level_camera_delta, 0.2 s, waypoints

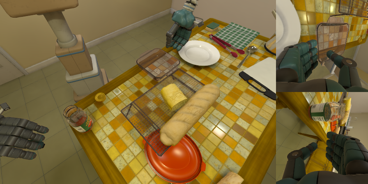R -391 466 116, 86 50 -7, 50 -87 -4, 30, tips 0 -30 181, 43 26 183, 14 26 183, -14 26 183, -43 26 183. L 185 466 684, -36 88 -30, -67 -47 -58, 31, tips 0 30 180, 43 -27 184, 14 -27 184, -14 -27 184, -43 -27 184. Camera 588, -3 81 58, 100 4 0

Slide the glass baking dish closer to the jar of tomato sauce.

R500500500500500500501t500500500i500500500m500500500r500500500l500500500 L498515497500500500499t500500500i500500500m500500500r500500500l500500500
